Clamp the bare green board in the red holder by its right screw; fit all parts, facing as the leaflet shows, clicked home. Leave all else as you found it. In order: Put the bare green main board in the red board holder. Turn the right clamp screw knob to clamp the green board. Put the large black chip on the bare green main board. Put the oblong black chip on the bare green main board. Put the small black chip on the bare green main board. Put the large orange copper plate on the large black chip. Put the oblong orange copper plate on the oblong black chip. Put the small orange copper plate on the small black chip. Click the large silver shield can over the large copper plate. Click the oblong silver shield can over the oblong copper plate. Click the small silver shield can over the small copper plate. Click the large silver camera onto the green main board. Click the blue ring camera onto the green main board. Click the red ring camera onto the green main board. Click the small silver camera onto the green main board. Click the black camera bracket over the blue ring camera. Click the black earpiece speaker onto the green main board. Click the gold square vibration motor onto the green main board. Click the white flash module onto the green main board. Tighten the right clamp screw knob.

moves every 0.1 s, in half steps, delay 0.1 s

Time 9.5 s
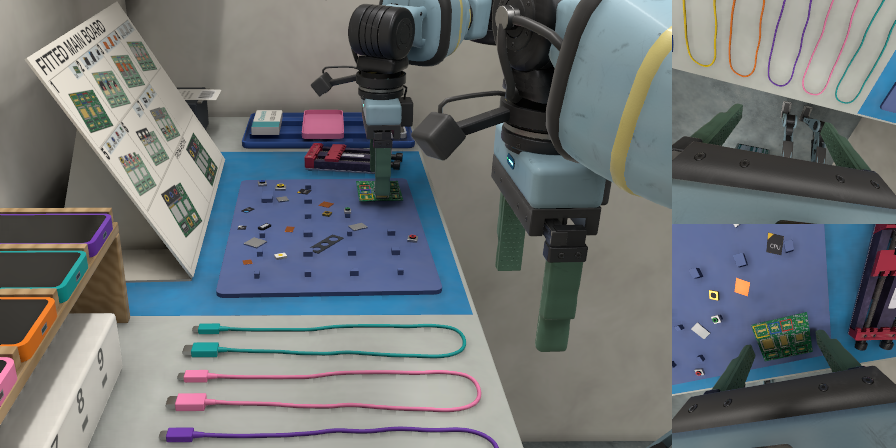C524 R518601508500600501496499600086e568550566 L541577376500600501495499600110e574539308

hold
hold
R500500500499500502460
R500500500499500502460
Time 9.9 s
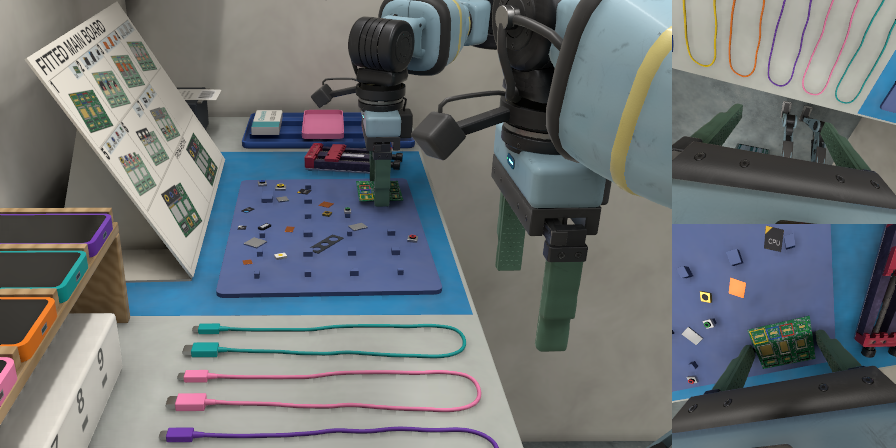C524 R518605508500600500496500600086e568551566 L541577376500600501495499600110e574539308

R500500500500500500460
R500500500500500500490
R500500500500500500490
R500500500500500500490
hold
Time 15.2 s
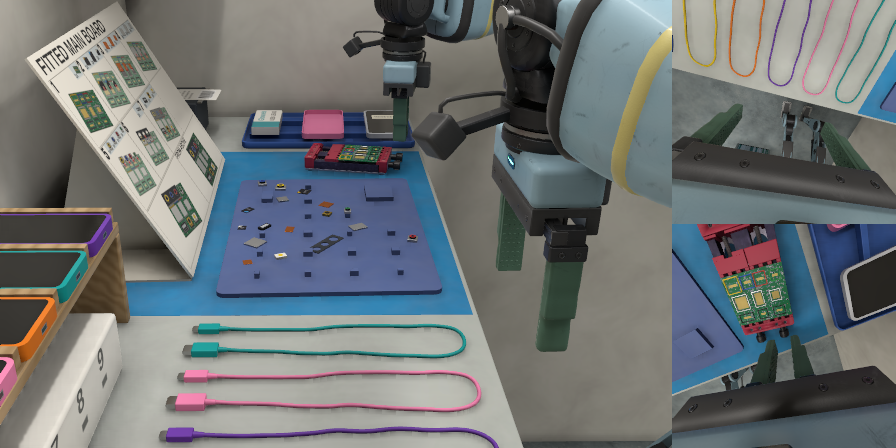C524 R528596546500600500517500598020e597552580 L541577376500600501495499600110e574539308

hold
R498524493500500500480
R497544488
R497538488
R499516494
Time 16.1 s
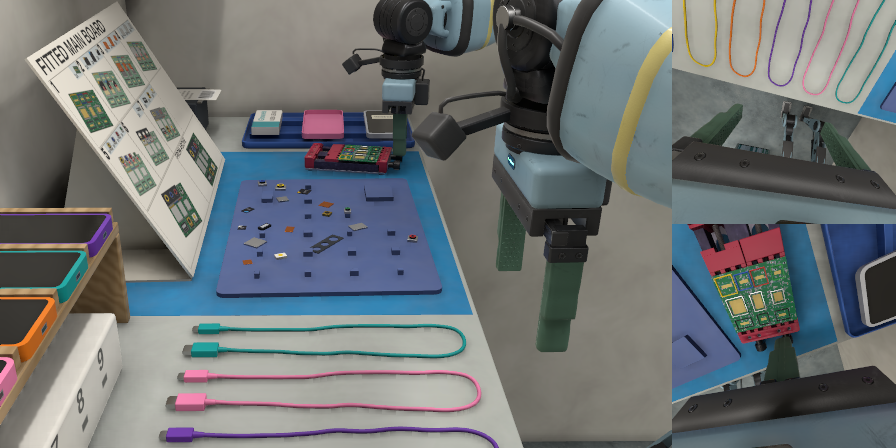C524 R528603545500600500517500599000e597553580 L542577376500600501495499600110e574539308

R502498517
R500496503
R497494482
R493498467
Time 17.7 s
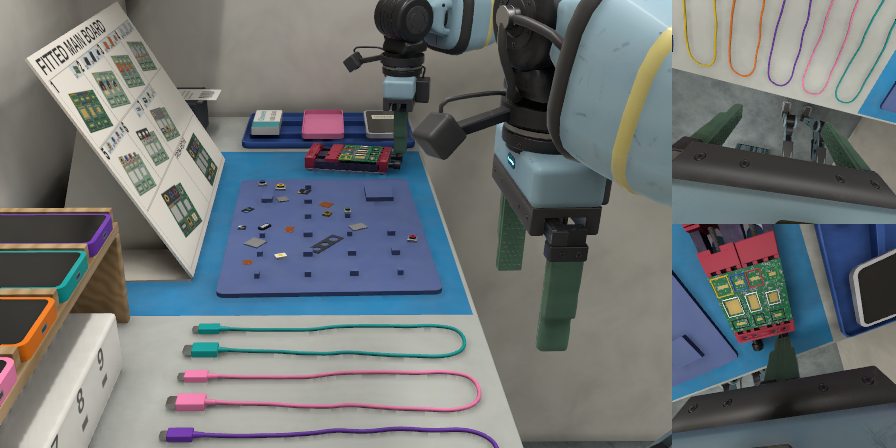C524 R528602545500600500517500599000e597554580 L541577376500600501495499600110e574539308

R501506506
R503502518
R504502527
R504502527500500500500
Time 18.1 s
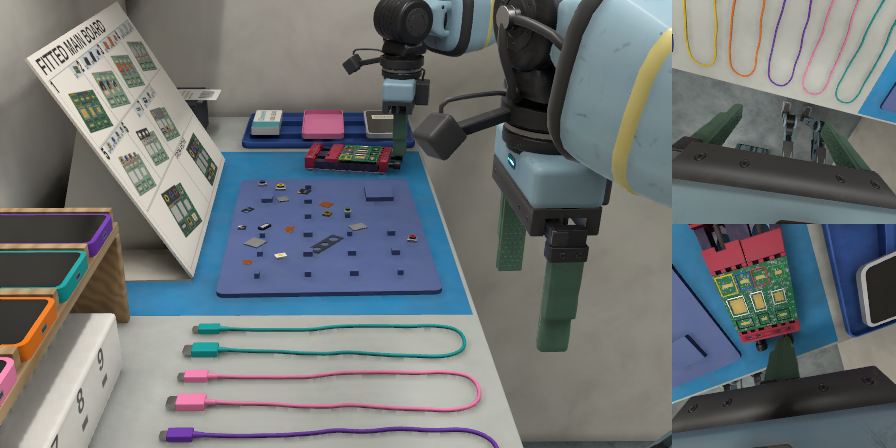C524 R528603544500600500517500599000e597554580 L542577376500600501495499600110e574539308

R502498517
R500496503
R497496482
R493498467
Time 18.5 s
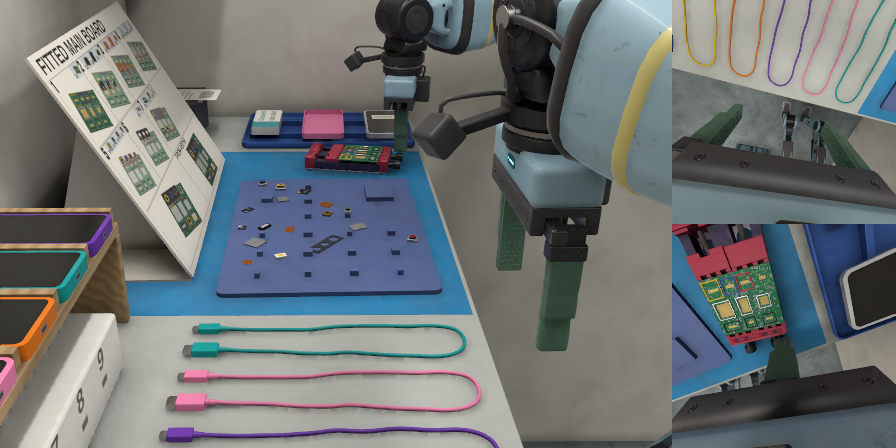C524 R529602549500600500517500599000e599554580 L541577376500600501495499600110e574539308

R496502473
R499506489
R502506507
R503502518
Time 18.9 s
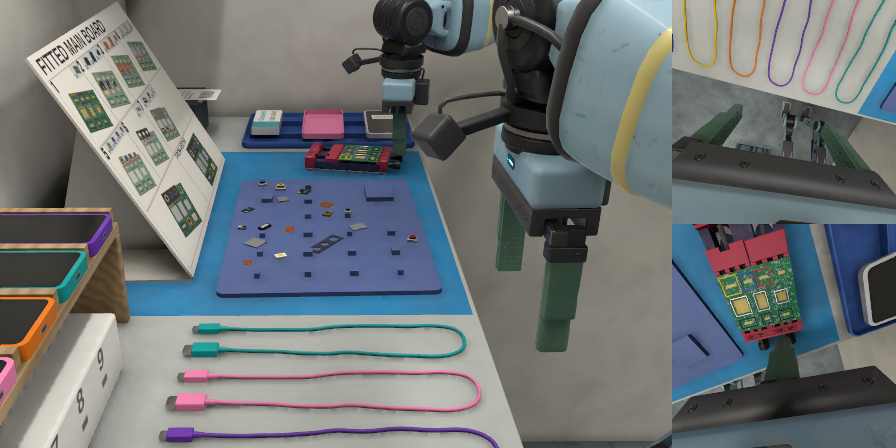C524 R528603544500600500517500599000e596554580 L541577376500600501495499600110e574539308

R504502527
R506502525
R503498515
R499494504500500500524
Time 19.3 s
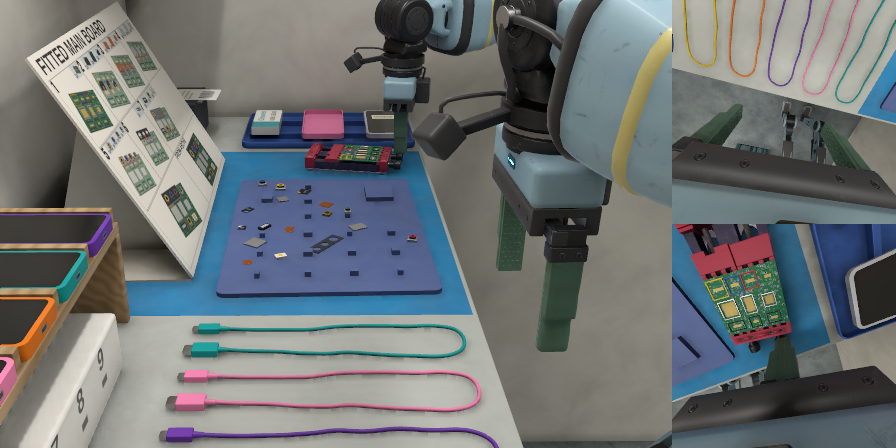C524 R529603548500600500517500599000e599554580 L541577376500600501495499600110e574539308

R497482490
R495476481
R494484485
hold
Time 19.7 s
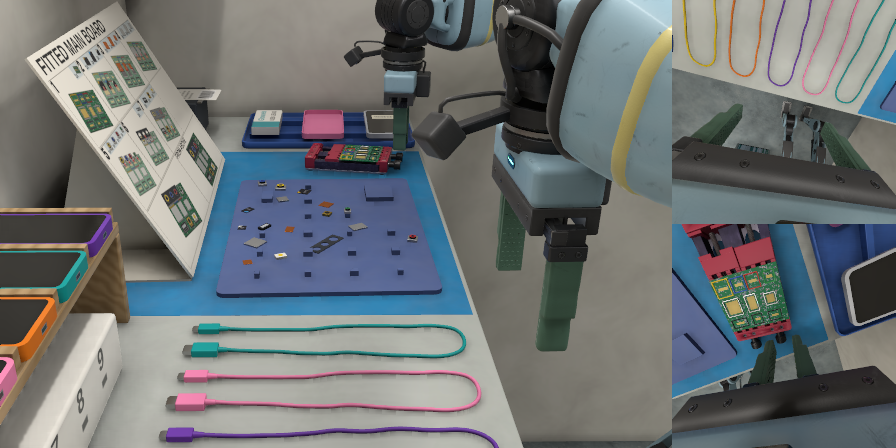C524 R529600547500600500517500599024e598553580 L541577376500600501495499600110e574539308

R500500500
hold
hold
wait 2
R500504500521500496497
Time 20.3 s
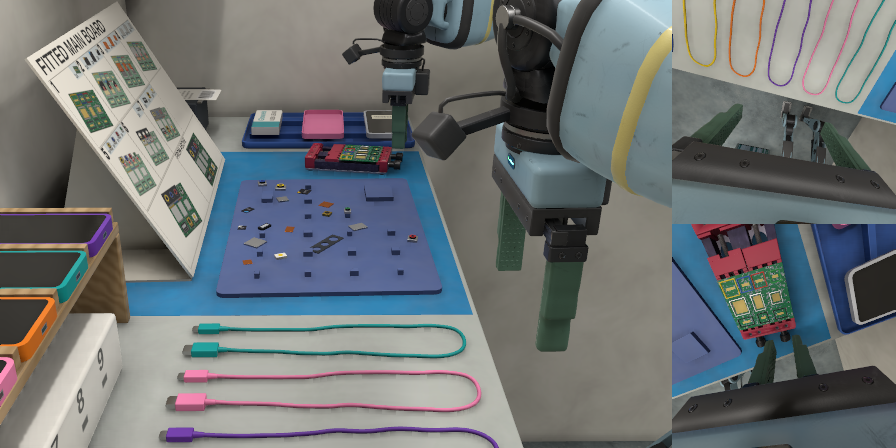C524 R528599546500600500517500599024e597553580 L541577376500600501495499600110e574539308

R500508497545498492500
R499514494556498491500
R498516496553498491500
R500520503539498493500
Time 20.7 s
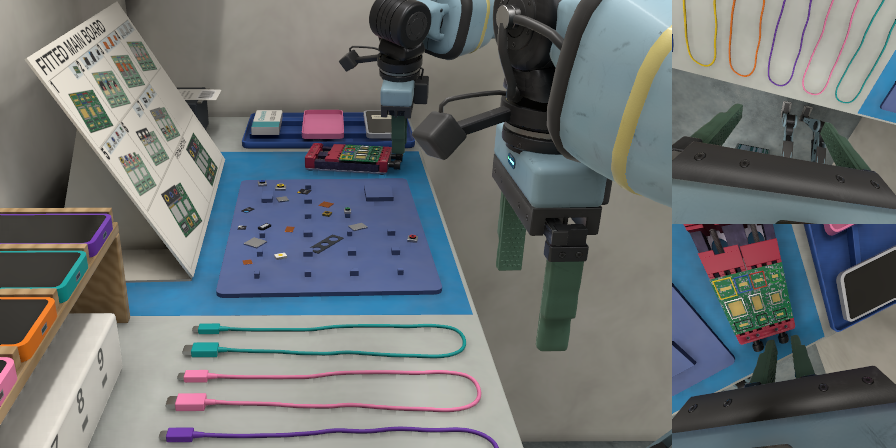C524 R528601545504597526516474595021e588554577 L541577376500600501495499600110e574539308

R501524508524500496496
R502516507511500499500
R500506503503500500496
R500500500
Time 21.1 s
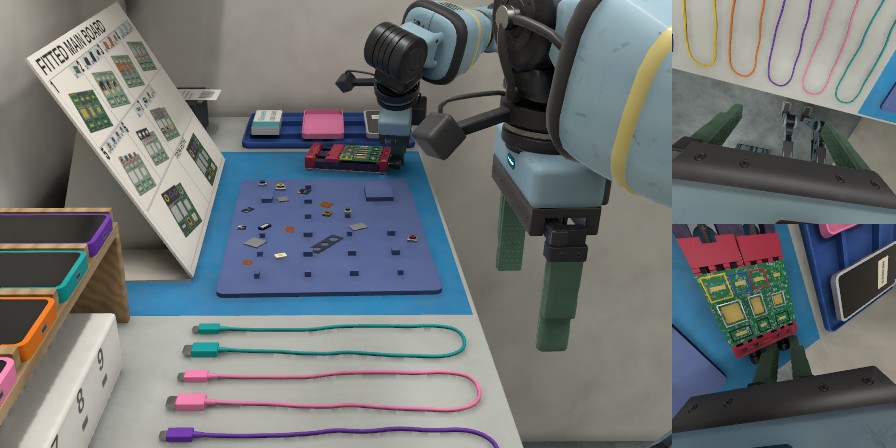C524 R528605546507589545515455588017e581556574 L541577376500600501495499600110e574539308

R500500500500500500496
hold
hold
hold
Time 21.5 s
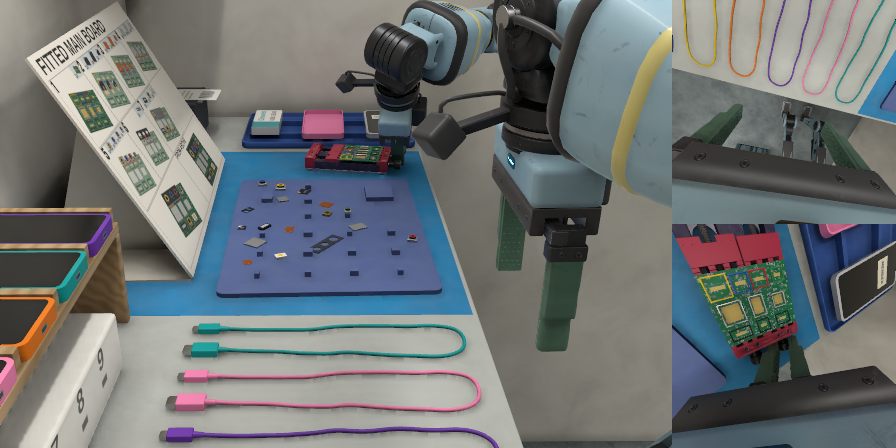C524 R528605546507589545515454588014e581556574 L541577376500600501495499600110e574539308

R500500500497500500500
R500500500480500502500
R500500500462500506500
R500502500455500508500
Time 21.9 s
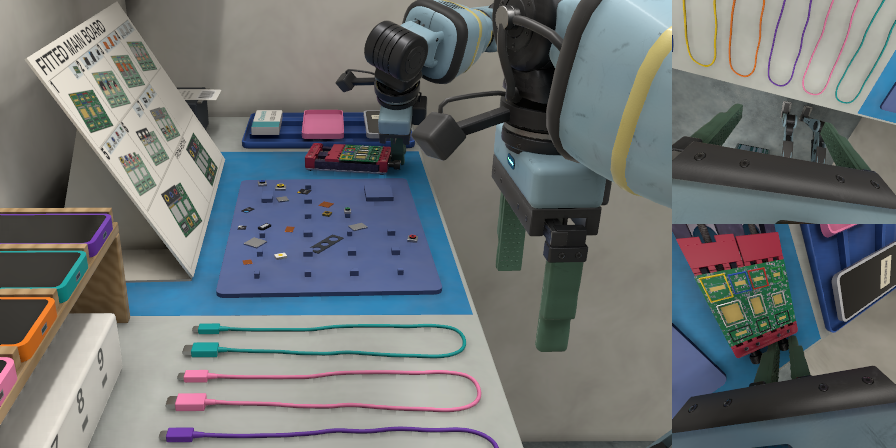C524 R528605546507590543515456589014e583555575 L541577376500600501495499600110e574539308

R500502500455502508500
R501502498455502508500
R500502500455502508500
R500502500454500507500
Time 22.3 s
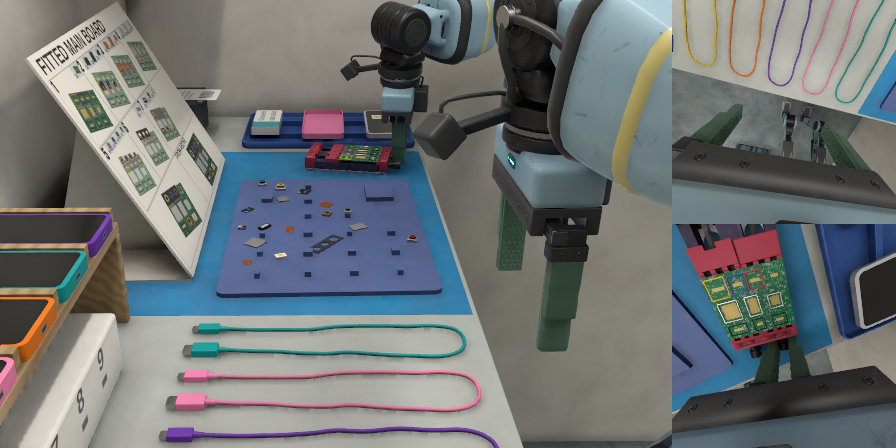C524 R528605546501600507516493598014e595555579 L541577376500600501495499600110e574539308

R500502500454500507500
R500502500455502508500
R503502500455502508500
R503502500454502507500
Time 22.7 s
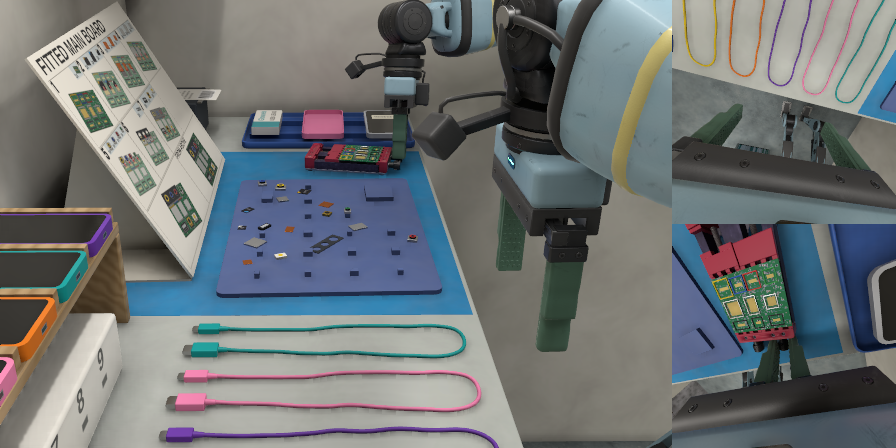C524 R528605546495596472515528595014e605554582 L541577376500600501495499600110e574539308

R500502500458500505500
R500502500475500503500
R500502500492502501510
R500502500500502500507
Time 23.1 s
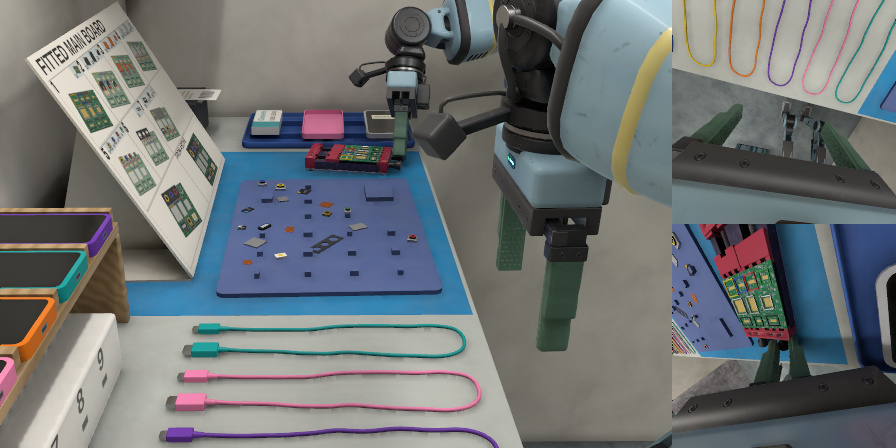C524 R528605546492584446513554583014e609554582 L542577376500600501495499600110e574539308

hold
hold
hold
hold
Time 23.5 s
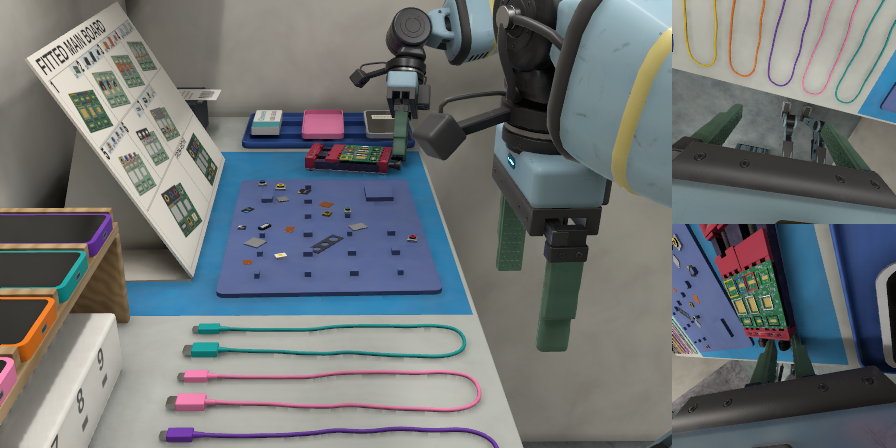C524 R528605546491584446514554583021e610554582 L541577376500600501495499600110e574539308

R502502501504500498500
R502504501528498494500
R502504501554498490500
R500502500567500490500
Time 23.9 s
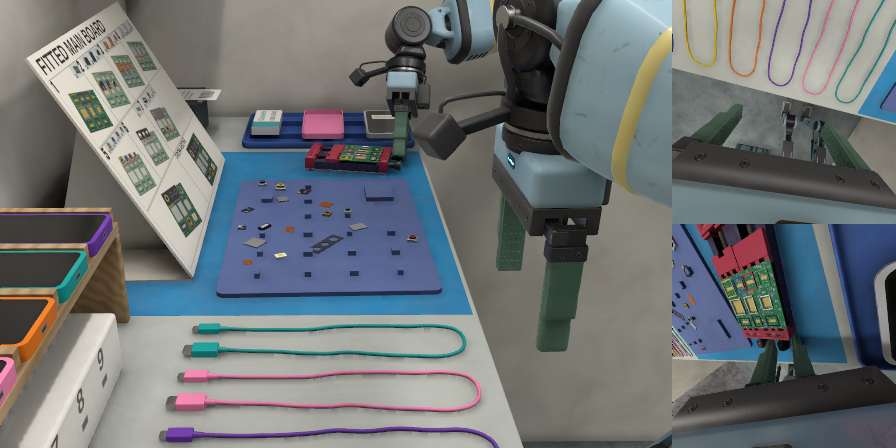C524 R528605546493588454514547587021e609554582 L542577376500600501495499600110e574539308

R499498502570500489500
R499498502570498489500e429500487
R499498502570498489500
R498496503570500489500
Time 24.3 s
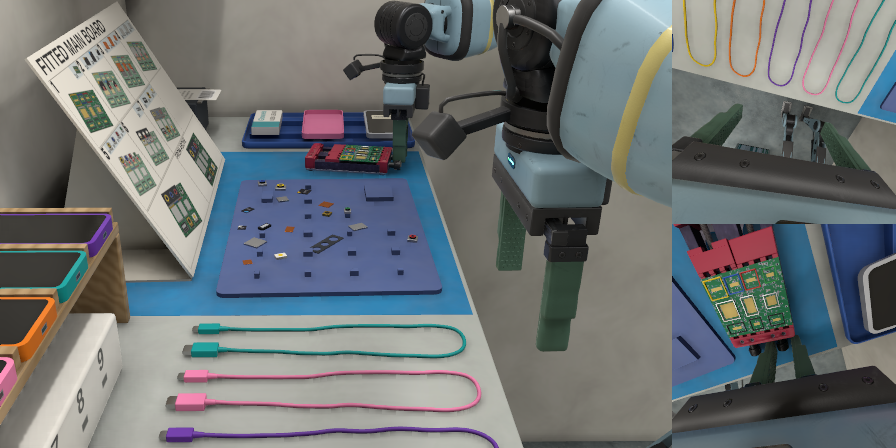C524 R528605546501600503516497599021e597555580 L541577376500600501495499600110e574539308

R499498502564500490496e418504468
R498498499541500494500
hold
R502502501501500498496
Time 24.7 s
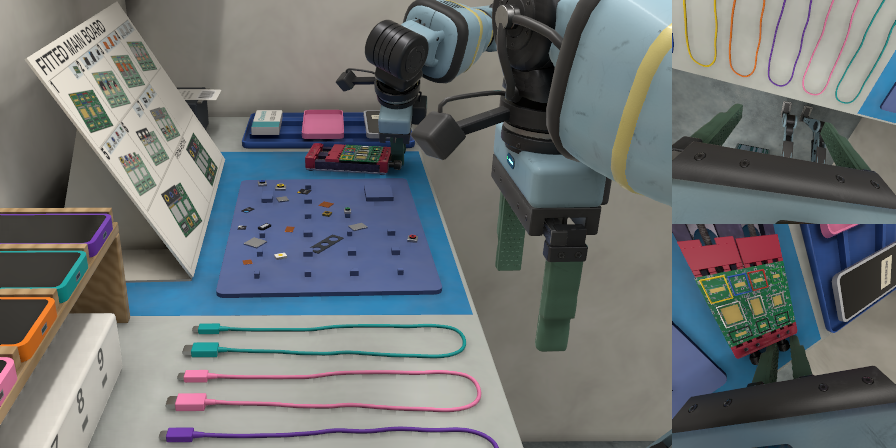C524 R528605546506589544515455588017e581555574 L541577376500600501495499600110e574538308

hold
R500500500500500500496
hold
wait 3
R500500500497500500500
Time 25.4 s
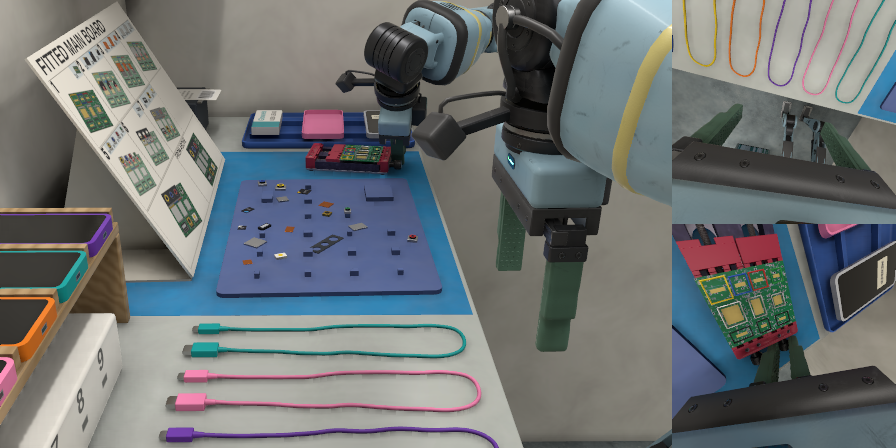C524 R528605546507589545515455588014e581555574 L541577376500600501495499600110e574538308

R501500498480500502500
R501502498462500506500
R500502500455500508500
R500502500454500507500
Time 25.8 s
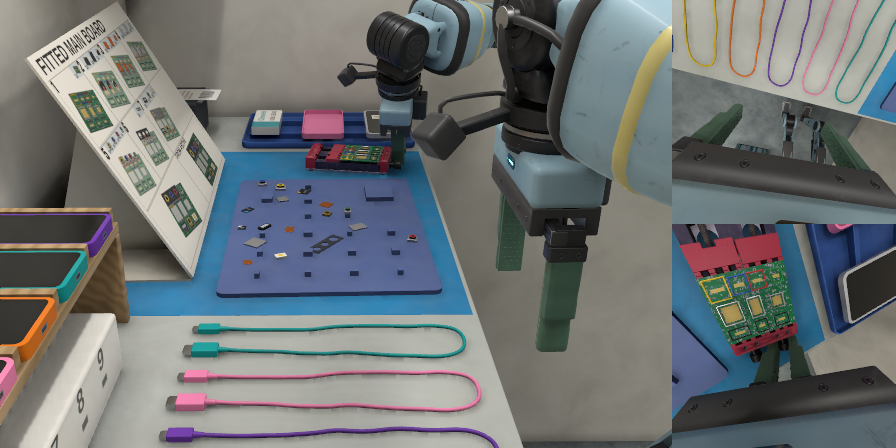C524 R528605546504596528515472595014e586555576 L541577376500600501495499600110e574538308

R500502500454500507500
R500502500453502508500
R500502500454502509500
R500502500455502508500
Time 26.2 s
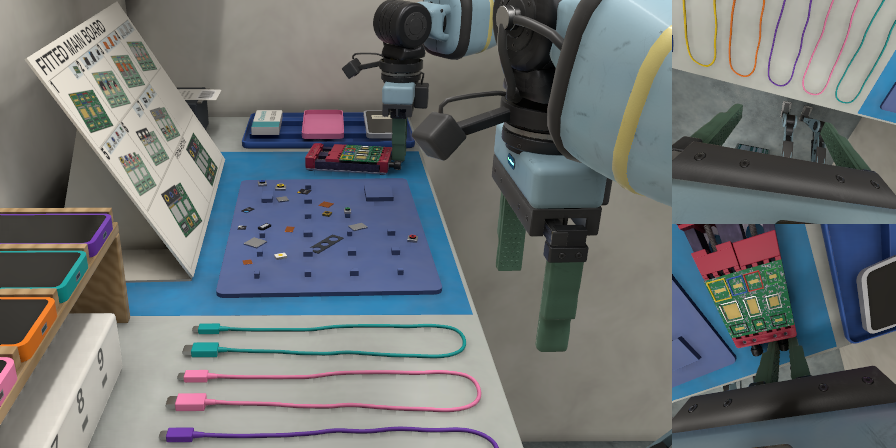C524 R528605546499600493516507599014e598554580 L541577376500600501495499600110e574538308

R501504498454502507500
R501504498454500507500
R503504500454500507500
R502502501458500508500e523506503
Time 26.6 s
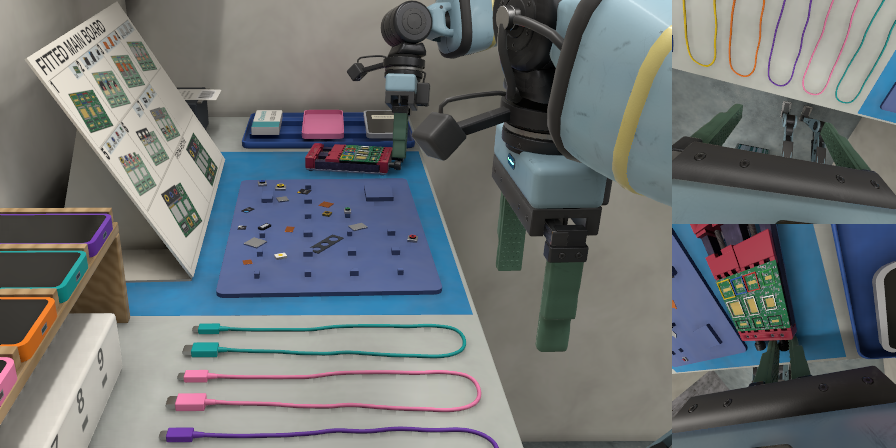C524 R528605546494592460514540590015e607554582 L541577376500600501495499600110e574538308

R502502501473502504500
R500502500492502501510
R500502500500500500506
hold
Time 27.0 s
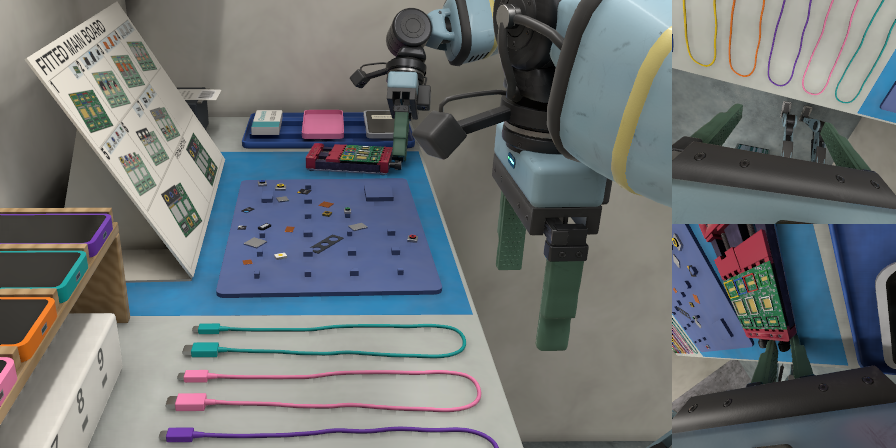C524 R528605546491584446513555583019e610554582 L541577376500600501495499600110e574539308

R500502503
hold
hold
R500500503504500498500
R501490506519500495500
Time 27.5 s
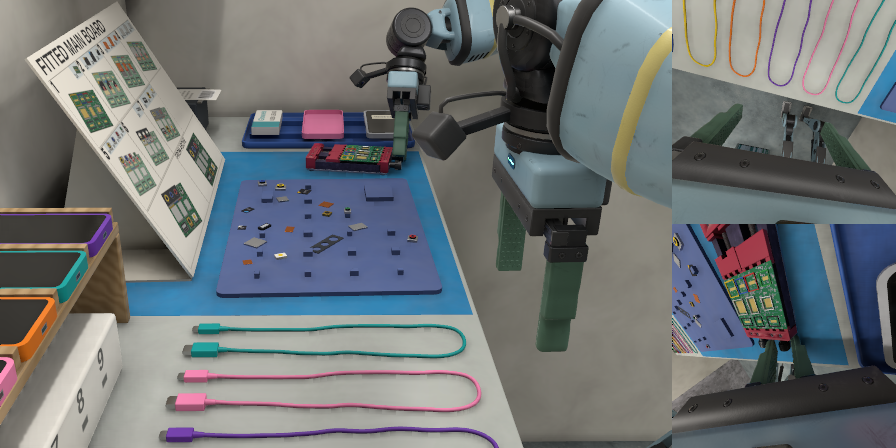C524 R528605546491584446513555583021e610554582 L541577376500600501495499600110e574539308

R499478507539500493500
R496470502553498491500
R493468499559498491500
R491472498555500492500e442494489
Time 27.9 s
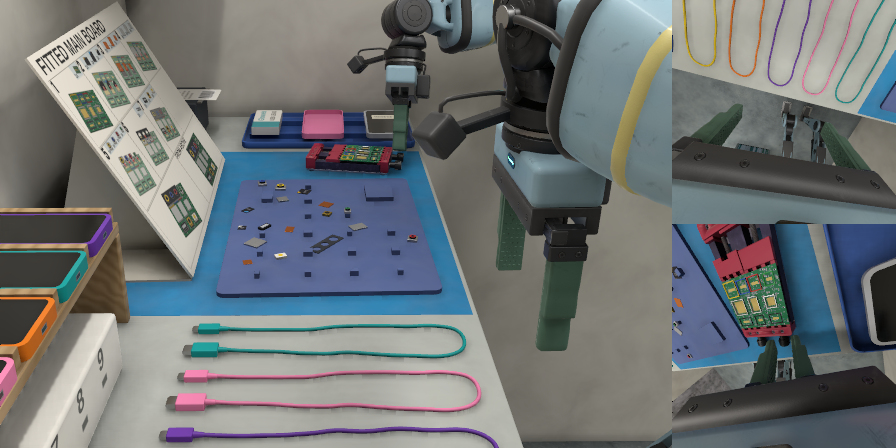C524 R528601547495595468515532594021e606554582 L542577376500600501495499600110e574539308

R492478497543500494500e450490489 Le503494500
R496488499525500497500
R500498500510500497500
R500500500
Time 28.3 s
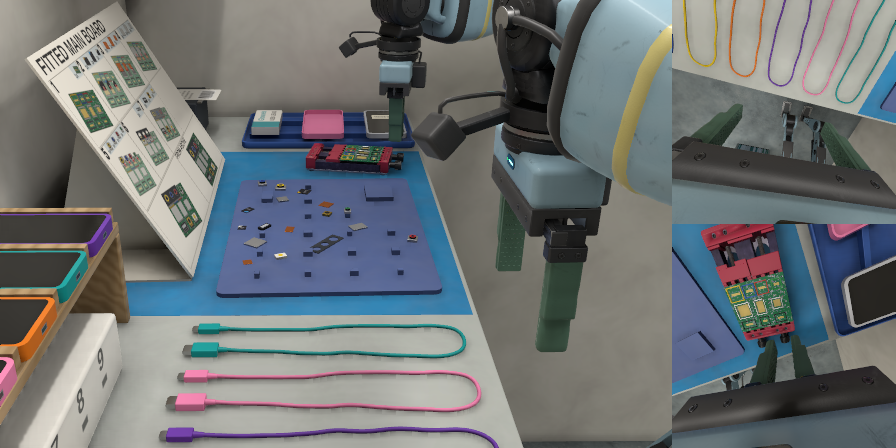C524 R527596546499600498516502599021e596553580 L541577376500600501495499600110e574538308

hold
R495500496500500500518
R474502482500498500500
R446502462500496500500
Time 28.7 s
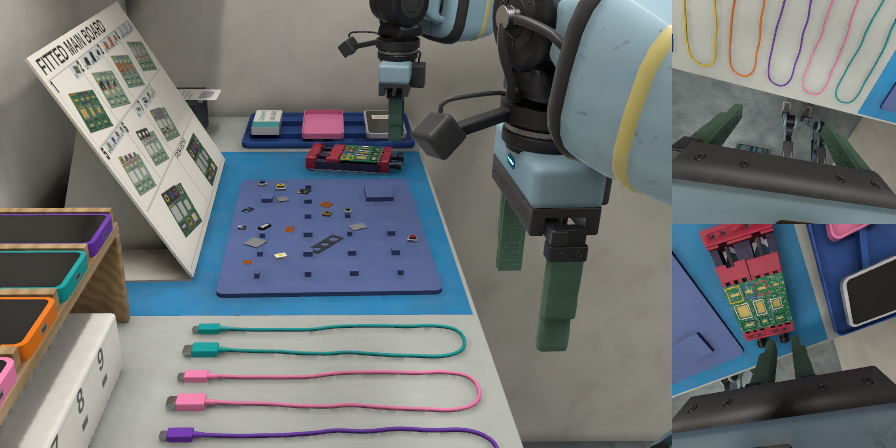C524 R526596546500600500516500599027e595553579 L541577376500600501495499600110e574538308

R423500446500496500500e415498468
R409500438500494500500e401494454
R403498435500494500500e398498445
R402500434500494500500e406498438
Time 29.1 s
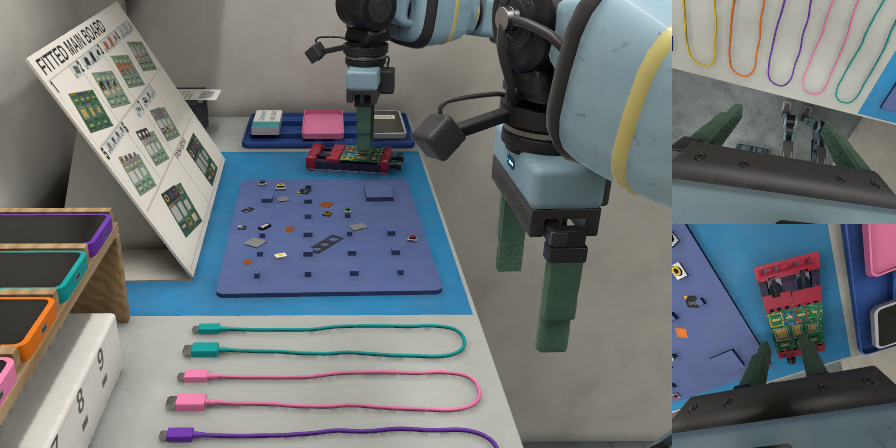C524 R511596536500600500513500599039e578553572 L541577376500600501495499600110e574539308

R406502435500494503500e413498433
R409500438500494503500e419494428
R418504445500494500500
R432504454
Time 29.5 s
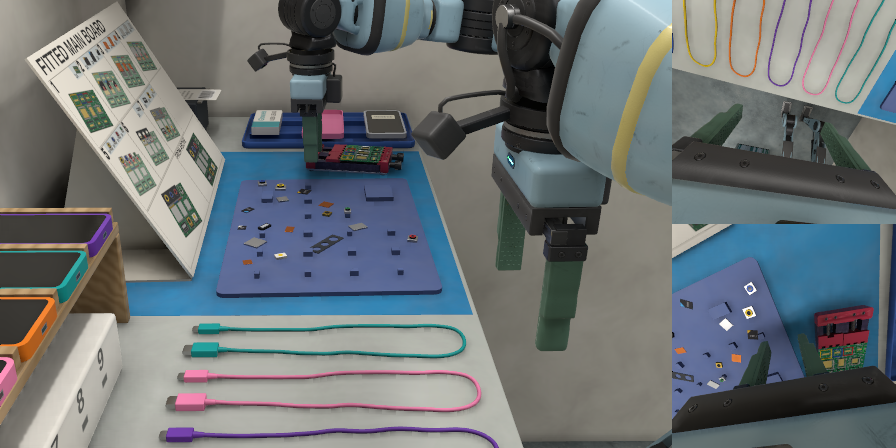C524 R491596522500600500508500600039e558552558 L541577376500600501495499600110e574539308

R452512467500498503500
R469516481500498503500
R485514493
hold
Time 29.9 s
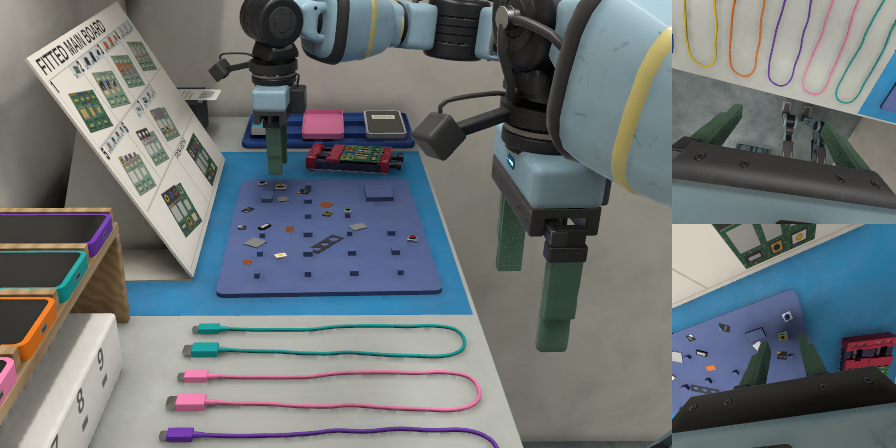C524 R480598514500600500506500600039e549553547 L541577376500600501495499600110e574539308

hold
hold
hold
hold
hold
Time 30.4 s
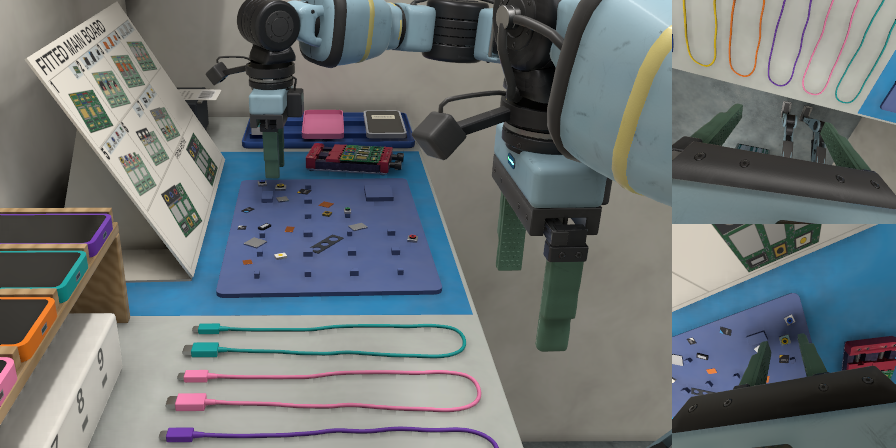C524 R479599514500600500506500600039e549553546 L541577376500600501495499600110e574539308

R506518499500494500482
R511534499500490500500
R510534500500492500500
R504524501500496500500
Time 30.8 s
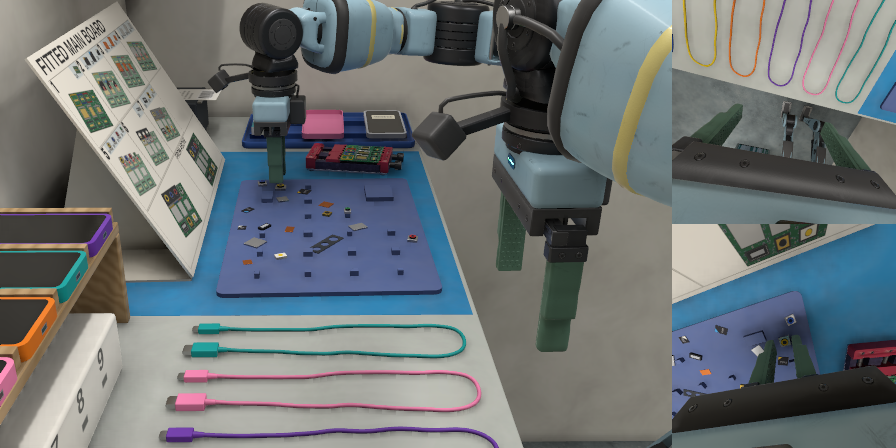C524 R480603513500600500502500600021e549555547 L541577376500600501495499600110e574539308

R500514500
R500504500
hold
hold
R500500500500500500497
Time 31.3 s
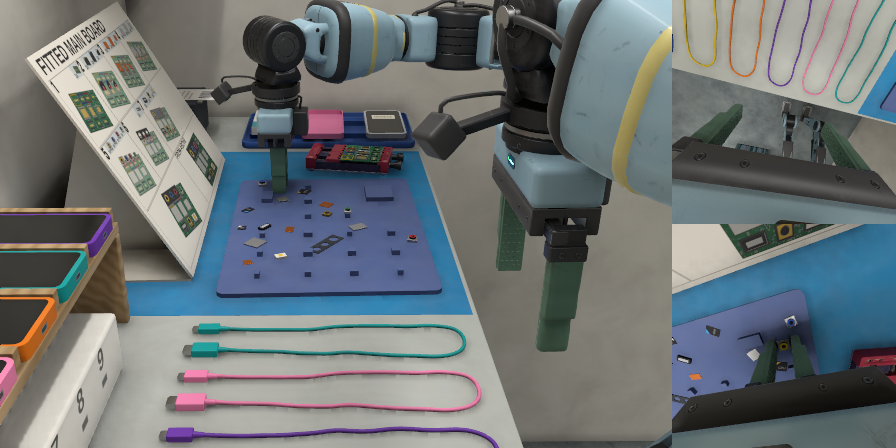C524 R481606514500600500501500600021e550556548 L541577376500600501495499600110e574539308

hold
R500500500500500500497
hold
R500500500500500500497
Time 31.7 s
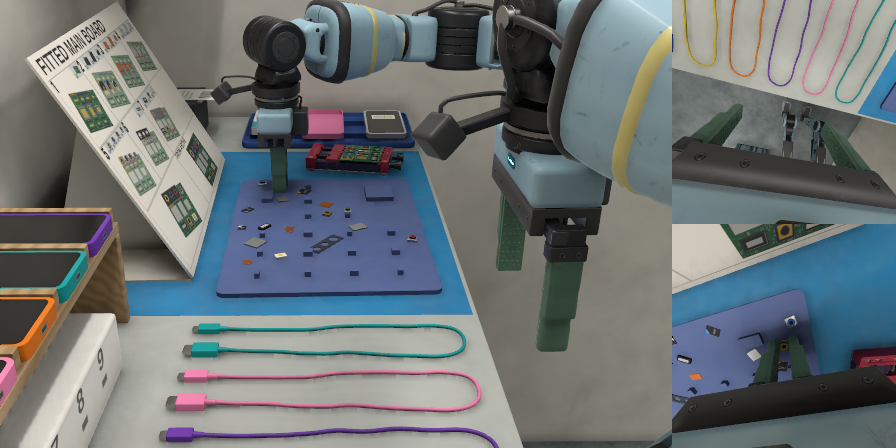C524 R481606514500600500501500600016e550556548 L541577376500600501495499600110e574539308

hold
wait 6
R500498500
R500494500
R500488500
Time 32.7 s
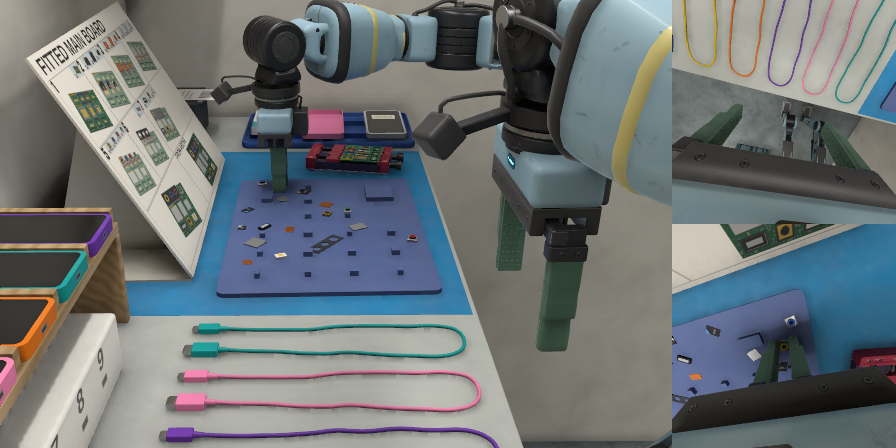C524 R481606514500600500501500600015e550556548 L541577376500600501495499600110e574539308

R500484500
hold
R500496500
hold
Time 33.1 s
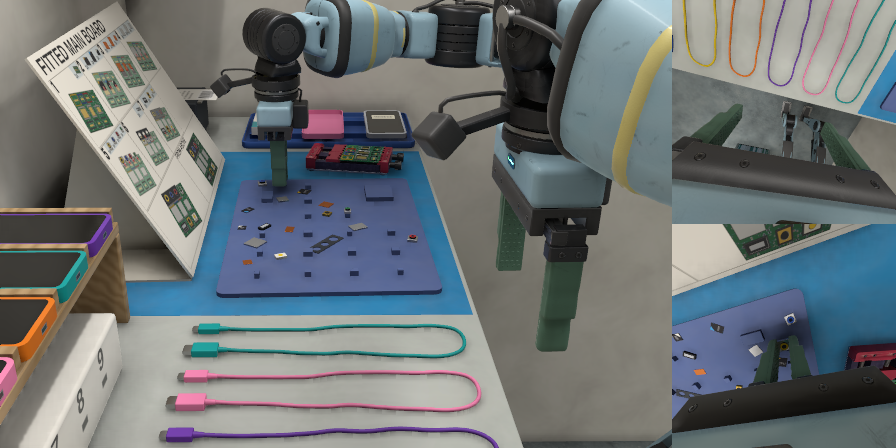C524 R481603514500600500501500600015e550555548 L541577376500600501495499600110e574539308

hold
R498488512
R498482522
R500498523
R500522516e507502508
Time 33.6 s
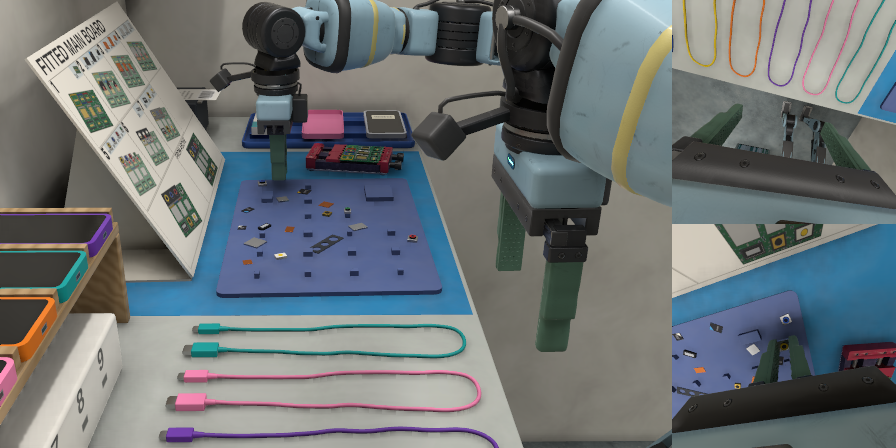C524 R481601516500600500501500600015e550555548 L541577376500600501495499600110e574539308

R499530507
R499520502
R500512500
R500504500500500500508
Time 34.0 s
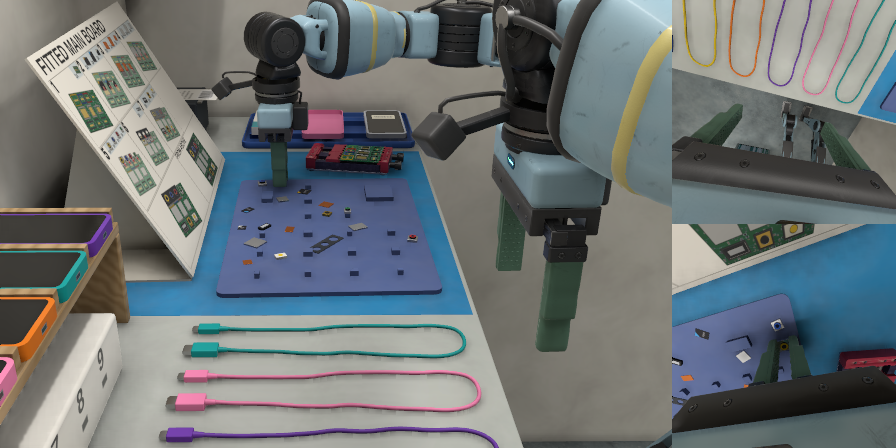C524 R481606518500600500501500600015e551556549 L541577376500600501495499600110e574539308

hold
hold
hold
hold
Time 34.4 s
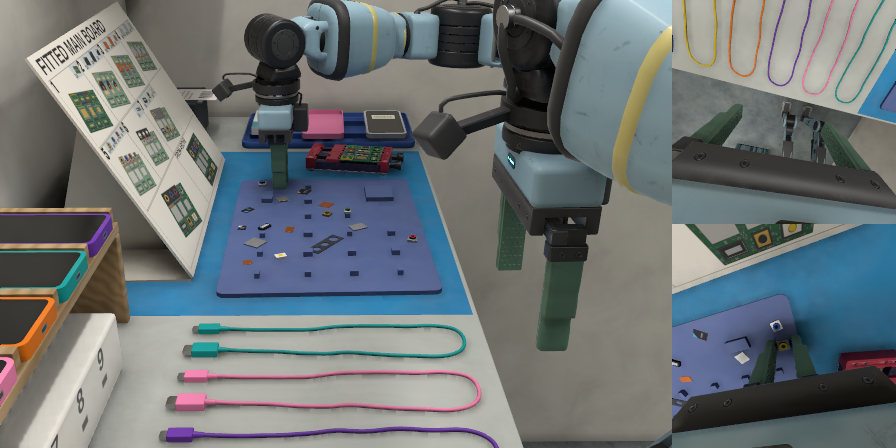C524 R481606518500600500501500600023e551556550 L542577376500600501495499600110e574539308

hold
R501500498500500500508
R500486497
R498474499
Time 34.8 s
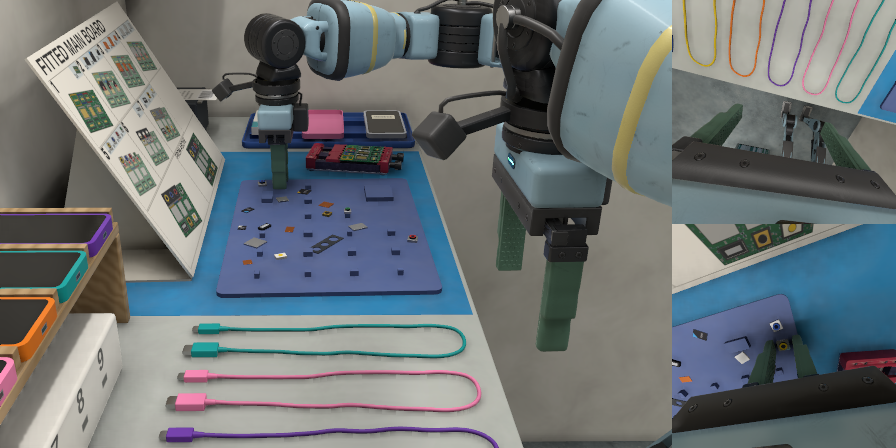C524 R481606518500600500501500600031e551556550 L542577376500600501495499600110e574539308

R497478500
R500492500
hold
R500500500
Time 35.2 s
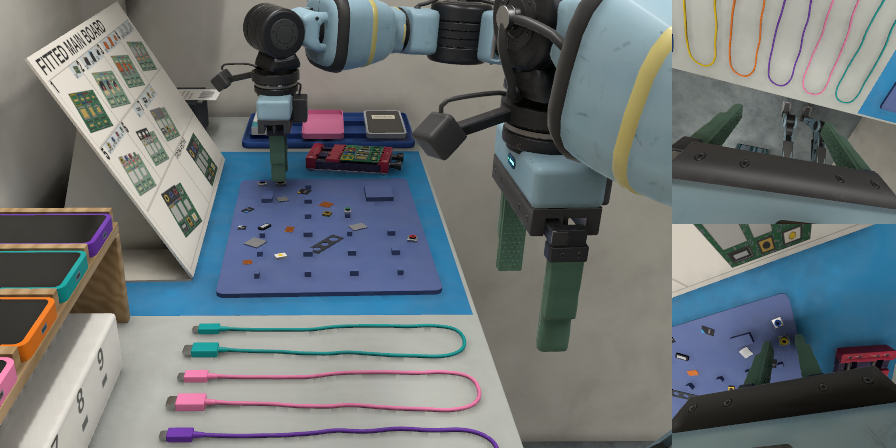C524 R480602518500600500501500600031e551554549 L541577376500600501495499600110e574539308

hold
hold
hold
R503478492500500503500
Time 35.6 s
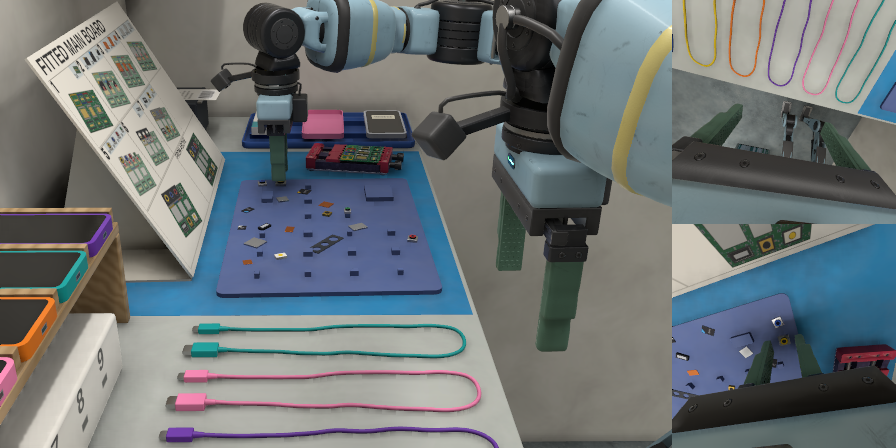C524 R480602518500600500501500600031e551554549 L541577376500600501495499600110e574539308

R509460482499502507469
R519472464500502516500
R525500453501504521500
R516522467
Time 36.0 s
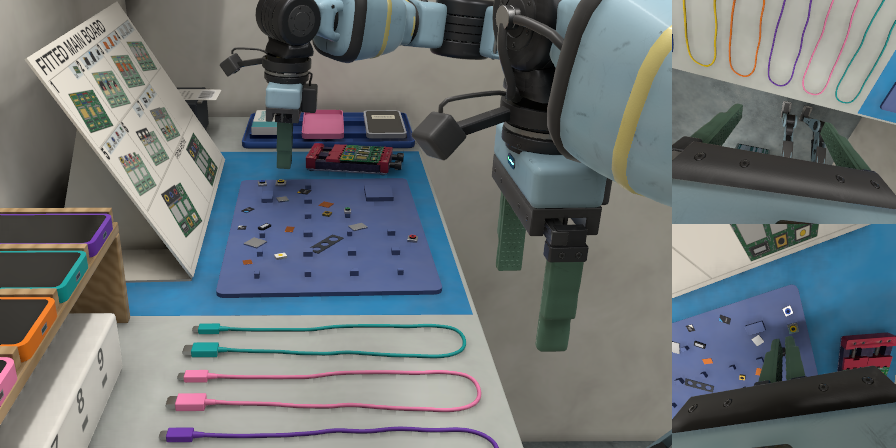C524 R483597512491600501502500600000e553553552 L542577376500600501495499600110e574539308

R506528487499502504500
R501520496499500502500
hold
R502500501
